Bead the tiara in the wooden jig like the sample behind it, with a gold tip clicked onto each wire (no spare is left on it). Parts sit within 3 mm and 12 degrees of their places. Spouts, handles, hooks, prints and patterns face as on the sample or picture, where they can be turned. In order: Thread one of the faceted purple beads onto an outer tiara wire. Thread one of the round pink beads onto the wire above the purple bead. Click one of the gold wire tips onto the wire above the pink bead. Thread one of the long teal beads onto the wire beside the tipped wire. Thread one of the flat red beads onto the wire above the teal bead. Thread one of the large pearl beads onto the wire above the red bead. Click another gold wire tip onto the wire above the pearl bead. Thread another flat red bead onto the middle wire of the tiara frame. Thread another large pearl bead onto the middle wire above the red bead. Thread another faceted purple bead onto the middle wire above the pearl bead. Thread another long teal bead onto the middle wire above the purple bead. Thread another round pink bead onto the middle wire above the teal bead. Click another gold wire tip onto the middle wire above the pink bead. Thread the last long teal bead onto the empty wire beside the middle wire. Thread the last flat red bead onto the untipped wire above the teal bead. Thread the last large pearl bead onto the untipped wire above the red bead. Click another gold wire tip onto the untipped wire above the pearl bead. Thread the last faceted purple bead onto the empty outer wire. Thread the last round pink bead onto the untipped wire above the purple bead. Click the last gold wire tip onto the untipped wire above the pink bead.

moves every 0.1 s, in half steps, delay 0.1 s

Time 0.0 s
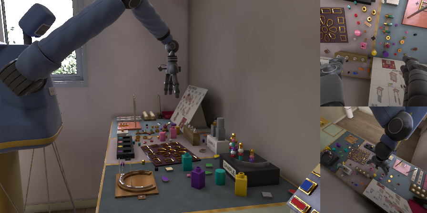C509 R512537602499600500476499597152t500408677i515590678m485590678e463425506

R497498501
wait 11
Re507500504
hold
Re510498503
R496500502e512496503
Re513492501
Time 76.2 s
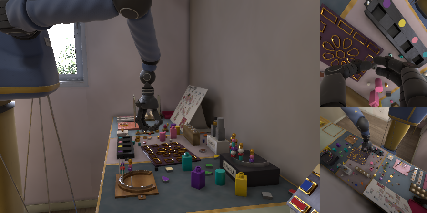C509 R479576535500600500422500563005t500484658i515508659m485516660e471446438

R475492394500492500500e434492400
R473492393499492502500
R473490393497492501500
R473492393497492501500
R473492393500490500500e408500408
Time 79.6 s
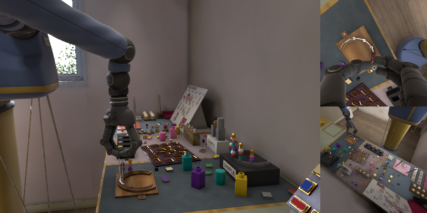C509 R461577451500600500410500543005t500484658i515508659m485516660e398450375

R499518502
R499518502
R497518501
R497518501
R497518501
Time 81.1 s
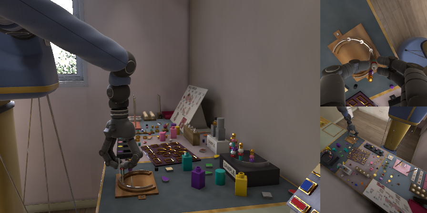C509 R461585450500600500410501543016t500480659i515518660m485518660e400451376

hold
R498482503
R498464503
R499442506
R501424514
R507420539
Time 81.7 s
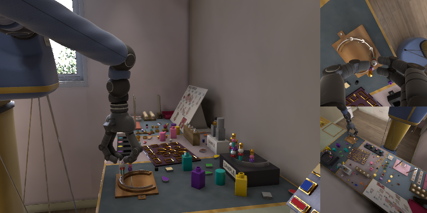C509 R461576451501600500410501543016t500480659i515518660m485518660e397450375

R514426566499502502500e550480518
R520448591
R525470603499504502500
R523490607
R521500606500504500500
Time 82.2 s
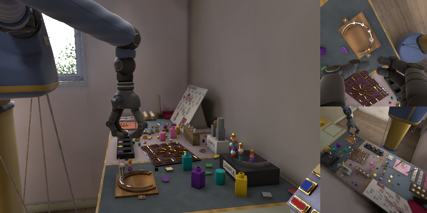C509 R466563472500600499411501545016t500480659i515518660m485518660e420446385

R520506607
R520508607503504499500
R523510607503504499500
R523510607501504498500
R523508607
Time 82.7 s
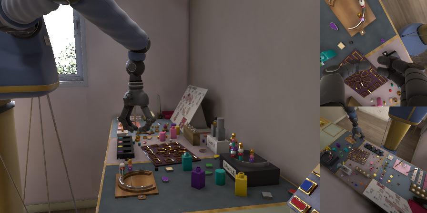C509 R472566500500600500413500548016t500480659i515518660m485518660e447447406

R522510608500504500500
R522508608
R523508607503504499500
R521510606503504499500
R521510606501504498500
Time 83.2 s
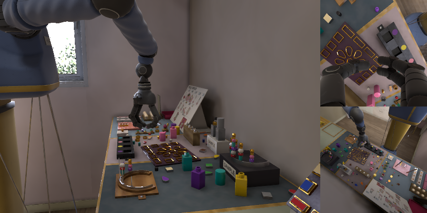C509 R478569529500600500414500552016t500480659i515518660m485518660e468451432

R521510606
R521510606501504498500
R523508607
R521508606501504498500
R521510606
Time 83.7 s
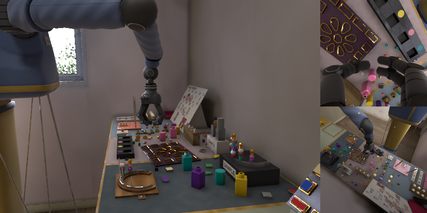C509 R485572558500600500416500554016t500480659i515518660m485518660e481456460

R521510606501504498500e542428625
R521508606501504498500e535422625
R525504610501504498500
R523508609500504500500
R525508603501504498500
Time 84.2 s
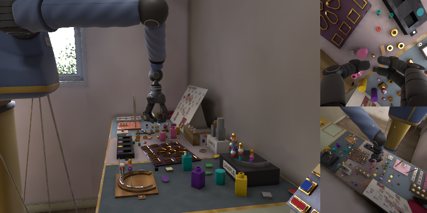C509 R491576587500600499418500557016t500480659i515518660m485518660e489449492

R522508604501504498500
R519510605501504498500e504518600
R521510606501504498500e498514601
R523508607e494516604
R523508607501502498500e490516603
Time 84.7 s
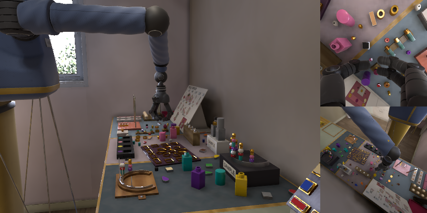C509 R497579615499600499420500561016t500480659i515518660m485518660e489452520

R519514605501504498500
R522510604502504497500
R523510602502504497500
R519514597501504498500
R519516593501504498500
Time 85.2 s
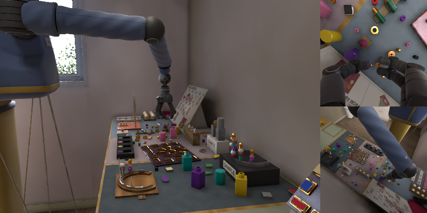C509 R504583643499600499422500563016t500480659i515518660m485518660e483458548

R517524585
R514530571501502498500e462528584
R508530545
R504526521
R500516507
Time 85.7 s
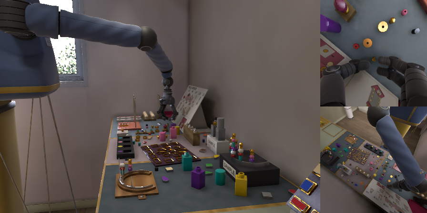C509 R507591661499600499424500565016t500480659i515518660m485518660e475464567

hold
hold
hold
hold
hold
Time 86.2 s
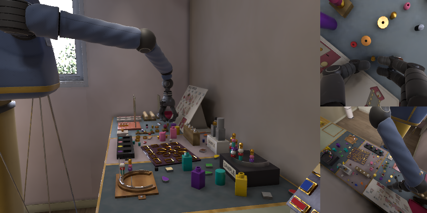C509 R508592662500600500424500565016t500480659i515518660m485518660e475465567

R498498499
hold
hold
R498498499
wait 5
R497506501
R499514502
R499518502
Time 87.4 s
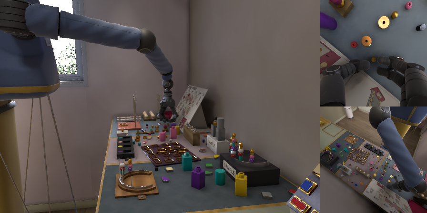C509 R508594662500600500424500565016t500480659i515518660m485518660e474466568

R497518501
R498516499
R498512499
hold
hold
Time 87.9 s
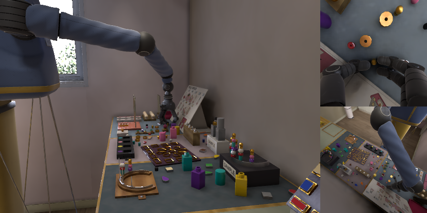C509 R508598662500600500424500565016t500480659i515518660m485518660e473469569

Rt500504500i500496500m500496500
R497498501t500505500i500495500m500495500
Rt500505500i500495500m500495500
Rt500504500i500495500m500495500
Rt500498500i500501500m500495500
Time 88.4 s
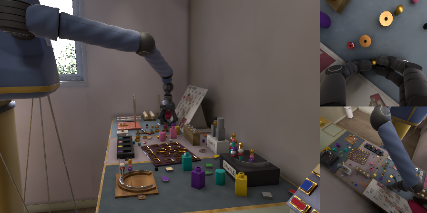C509 R508598662500600500424500565006t500485659i515514660m485513660e473469569

Ri500501500m500495500
Rm500495500
Rt500502499i500497499m500500499
Rt500505498i500496498m500500499
Rt500507497i500494497m500499498
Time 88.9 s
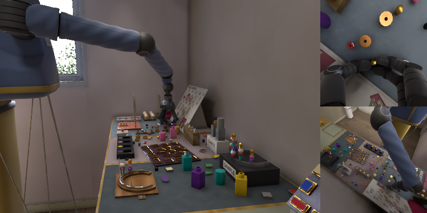C509 R508598662500600500424500565005t500484658i515514660m485509659e473469569

Rt500505498i500495498
hold
hold
R497486501i500494498
R497474501
